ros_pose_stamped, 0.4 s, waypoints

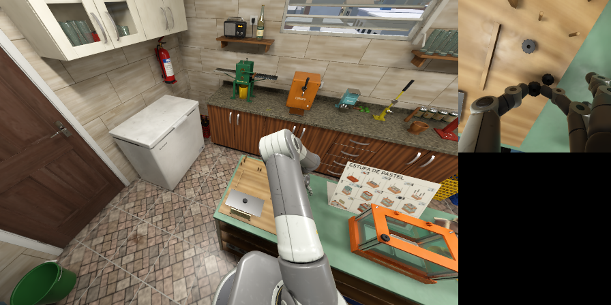R 632 -21 76, 1 -2 -100, 33 -94 2, 19, tips 0 -23 175, 30 98 175, 0 19 177, -30 103 172. Base. Camera 16 185 933, 66 24 -72, 34 -94 0
pose: {position: {x: 0.6316, y: -0.0211, z: 0.0759}, orientation: {x: 0.986, y: 0.168, z: 0.004, w: 0.009}}
gripper: {position: 0.0188}
thumb: {thumb_x: 0.0000, thumb_y: -0.0227, thumb_z: 0.1752}
index: {index_x: 0.0303, index_y: 0.0982, index_z: 0.1746}
middle: {middle_x: 0.0000, middle_y: 0.0194, middle_z: 0.1772}
ring: {ring_x: -0.0303, ring_y: 0.1034, ring_z: 0.1725}
base: {forward: 0.0000, left: 0.0000, turn_left: 0.000}

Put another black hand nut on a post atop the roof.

pose: {position: {x: 0.5999, y: -0.1035, z: 0.1223}, orientation: {x: 0.942, y: 0.335, z: 0.003, w: 0.009}}
gripper: {position: 0.0043}
thumb: {thumb_x: 0.0000, thumb_y: -0.0122, thumb_z: 0.1716}
index: {index_x: 0.0303, index_y: 0.0945, index_z: 0.1757}
middle: {middle_x: 0.0000, middle_y: 0.0036, middle_z: 0.1715}
ring: {ring_x: -0.0303, ring_y: 0.0956, ring_z: 0.1757}
